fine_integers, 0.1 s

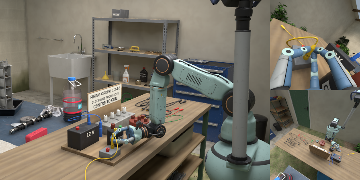R 499 213 930, 48 88 -3, 88 -48 3, 5, tips 0 -22 144, 5 0 147, -4 0 147. Base. Camera -249 1279 1491, 50 -83 -24, -85 -52 3
49879,21284,92974,-15874,-9709,-15715,457,0,-2184,14395,464,4,14680,-437,-32,14656,0,0,0

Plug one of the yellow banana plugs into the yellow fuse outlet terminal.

49878,21284,92012,-15952,-9738,-15660,4561,0,855,12507,-3621,-2123,9987,3601,-2051,9980,1,17,-1
